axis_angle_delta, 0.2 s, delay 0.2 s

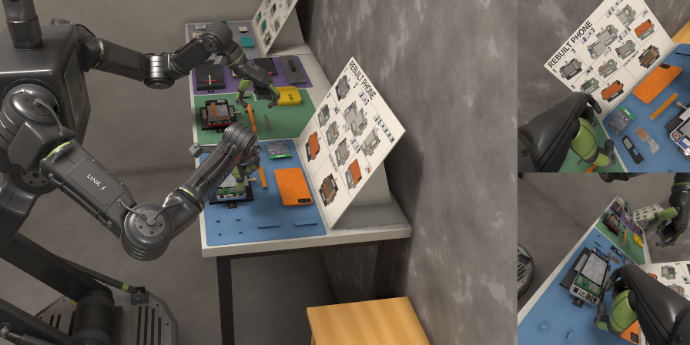R 468 -73 58, 7 0 -100, 8 100 1, 13, tips 17 27 106, 18 65 108, 7 44 66, -10 41 58, -22 41 52. L 543 160 150, 0 0 -100, -98 20 0, 36, tips 15 -12 111, 15 -81 112, 7 -44 75, -10 -40 66, -21 -39 59. Base. Camera 372 -1207 868, 10 82 -56, 99 -13 -1

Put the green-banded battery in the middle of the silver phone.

right position: 0.1 -1.6 8.2; rotation: 0.03 0.08 -1.00 6.8; gripper: 2.5; thumb: -0.1 -0.7 0.1; index: -0.1 0.9 0.0; middle: -0.1 0.0 0.8; ring: 0.0 0.0 0.5; little: 0.1 -0.1 0.4
left position: 4.4 -0.6 -3.0; rotation: 0.00 -0.05 1.00 11.3; gripper: 3.6; thumb: 0.0 -0.1 0.0; index: 0.0 0.0 -0.1; middle: 0.0 0.0 0.0; ring: 0.0 0.0 0.0; little: 0.0 0.0 0.0
base: 0.0 0.0 0.0
